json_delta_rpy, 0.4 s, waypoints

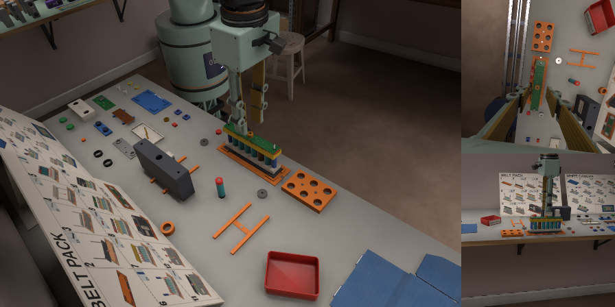R 651 -350 147, -1 -1 -100, 1 -100 1, 46. Base. Camera 1051 -761 606, -54 46 -71, 71 70 -9

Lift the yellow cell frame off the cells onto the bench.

{"arm": {"position": {"x": -0.6, "y": 1.7, "z": -52.4}, "rotation": {"roll": 0.9, "pitch": -0.5, "yaw": 0.0}}, "base": {"forward": 0.1, "left": 0.1, "turn_left": 0.0}}
